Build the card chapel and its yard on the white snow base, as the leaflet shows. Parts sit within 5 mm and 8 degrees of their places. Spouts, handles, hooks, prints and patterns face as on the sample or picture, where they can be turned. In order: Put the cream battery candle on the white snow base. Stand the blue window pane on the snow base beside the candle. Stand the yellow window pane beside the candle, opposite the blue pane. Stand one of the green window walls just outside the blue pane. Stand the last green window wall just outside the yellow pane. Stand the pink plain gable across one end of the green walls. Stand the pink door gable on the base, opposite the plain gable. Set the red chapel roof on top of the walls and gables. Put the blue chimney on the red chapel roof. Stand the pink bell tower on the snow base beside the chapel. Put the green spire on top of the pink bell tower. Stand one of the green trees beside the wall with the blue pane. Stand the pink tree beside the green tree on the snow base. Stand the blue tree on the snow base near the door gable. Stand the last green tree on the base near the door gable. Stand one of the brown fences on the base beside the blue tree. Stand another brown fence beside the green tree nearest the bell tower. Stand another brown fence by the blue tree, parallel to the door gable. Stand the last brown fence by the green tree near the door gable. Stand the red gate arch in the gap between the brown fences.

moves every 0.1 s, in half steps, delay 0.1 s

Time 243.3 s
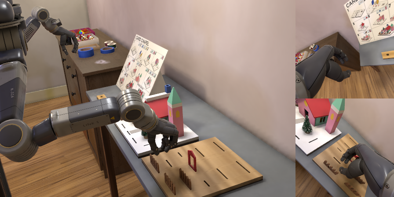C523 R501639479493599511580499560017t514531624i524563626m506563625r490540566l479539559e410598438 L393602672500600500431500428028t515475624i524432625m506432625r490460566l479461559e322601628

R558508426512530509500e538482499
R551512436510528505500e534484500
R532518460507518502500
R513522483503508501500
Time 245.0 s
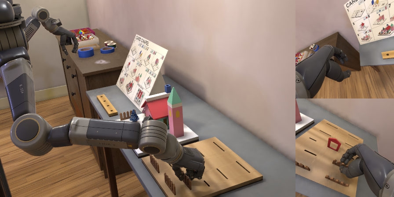C523 R516650461490596524593500536010t516535623i523559624m506561625r490540565l479539559e421596440 L393602672500600500431500428028t515475624i524432625m506432625r490460566l479461559e322601628

Rt499498502i500500501m500498501r500500502l500500502
Rt500501501i500497501m500497501l500500501
Rt500502501i500497501m500497501
Rt500505500i500495500m500495500
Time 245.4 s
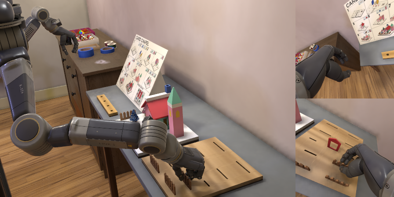C523 R516650461490597524593500536010t515534624i524559625m506559625r490540566l479539560e421596440 L393602672500600500431500428028t515475624i524432625m506432625r490460566l479461559e322601628

Ri500494500m500495500
Rt500505500i500494500m500495500
Rt500502499i500498499m500499499
Rt500507497i499498498m500498498r500500499l500500498
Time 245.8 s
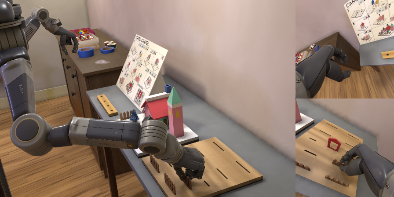C523 R516650461490597524593500536002t515538625i524554626m506554626r490540566l479539560e421596440 L393602672500600500431500428028t515475624i524432625m506432625r490460566l479461559e322601628

Rt501508497i499497498r500500497
R497500499t501510497i499496498m500496499l501500497
Ri499495498r500500497
Rt501508498r500500497l501500497
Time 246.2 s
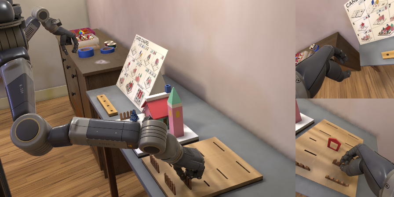C523 R516650461490597524593500536000t515539624i524554626m507554625r490540564l479539558e420596440 L393602672500600500431500428028t515475624i524432625m506432625r490460566l479461559e322601628

Rr500500497
hold
R498498501r500501498l500501498
R498492501
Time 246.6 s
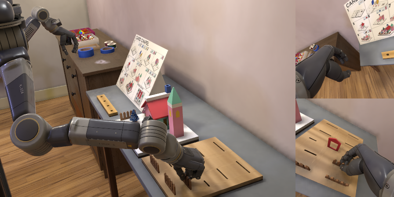C523 R516650461490597524593500536000t515539624i524553626m507554625r490540560l479539555e420596440 L393602672500600500431500428028t515475624i524432625m506432625r490460566l479461559e322601628

R497486499
R497476499r499501498l500501499
R498468501
R498472501
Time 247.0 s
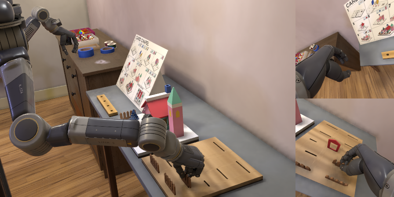C523 R516648461490597524593500536000t515539624i524553626m507554626r490541559l479541553e420596439 L393602672500600500431500428028t515475624i524432625m506432625r490460566l479461559e322601628

R500480500
R499490498
hold
hold
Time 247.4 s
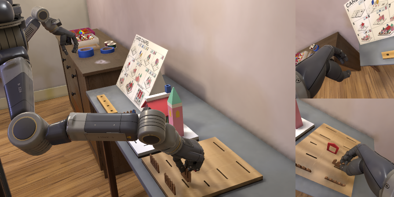C523 R516643460490597524593500536000t515539624i524553626m507554626r490541558l478541553e420594438 L393602672500600500431500428028t515475624i524432625m506432625r490460566l479461559e322601628

hold
R496498506500504500500
R492496514500510500500
R486494524500518500500e472512500
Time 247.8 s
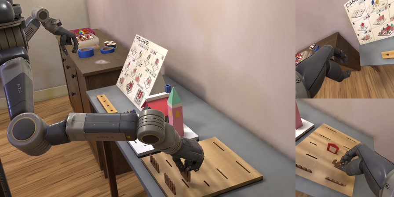C523 R515643461491597524594500534000t515539624i524553626m507554626r490541558l478541553e420595438 L393602672500600500431500428028t515475624i524432625m506432625r490460566l479461559e322601628

R480494533500526500500e464516500
R477492541500532500500e460524508
R474490546500534500500e461528514
R475490548502536499500e465530521
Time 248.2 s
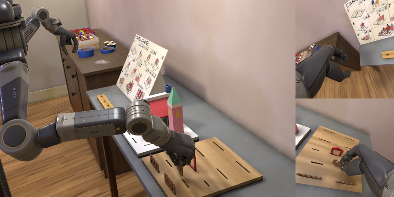C523 R511642469496597526599500514000t515539624i524553626m507554626r490541558l478541553e412599439 L393602672500600500431500428028t515475624i524432625m506432625r490460566l479461559e322601628

R475492548502536499500
R475492548500536500500
R477490547500536500500
R477490547499536498500
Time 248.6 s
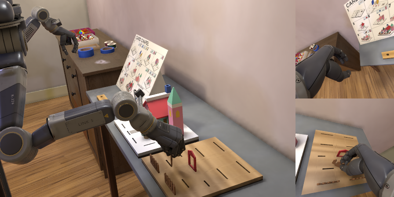C523 R507640480504596526599500487000t515539624i524553626m507554626r490541558l478541553e405606446 L393602672500600500431500428028t515475624i524432625m506432625r490460566l479461559e322601628

R474492546499538498500
R474492546500538500500e495528551
R477492547500536500500e504522545
R477492547500536500500e508520546
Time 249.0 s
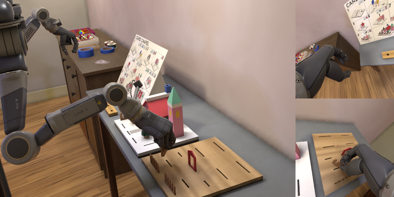C523 R502638490512596524592499460000t515539624i524553626m507554626r490541558l478541553e402614457 L393602672500600500431500428028t515475624i524432625m506432625r490460566l479461559e322601628

R476492545500536500500e513516542
R476490545498536501500
R476490545498536501500
R474492546500536500500
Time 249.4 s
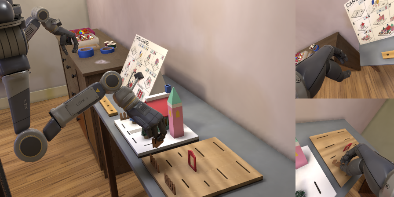C523 R497636501518596520577498437000t515539624i524553626m507554626r490541558l478541553e405617466 L393602672500600500431500428028t515475624i524432625m506432625r490460566l479461559e322601628

R476494545500536500500
R477492547500538500500
R477492547500536500500
R475498548500536500500
